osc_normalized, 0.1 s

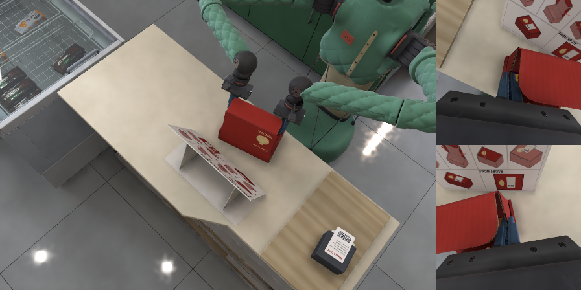R 785 -180 190, 38 10 -92, 26 -97 0, 2. L 727 36 191, 38 11 -92, 27 -96 0, 2. Base. Camera 1446 279 1499, -34 -26 -90, -69 72 5

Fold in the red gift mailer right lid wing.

[-0.046, -0.007, -0.029, 0.026, -0.094, -0.027, 1.00, -0.045, -0.016, -0.032, 0.025, -0.100, 0.022, 1.00, 0.000, 0.000, 0.000]
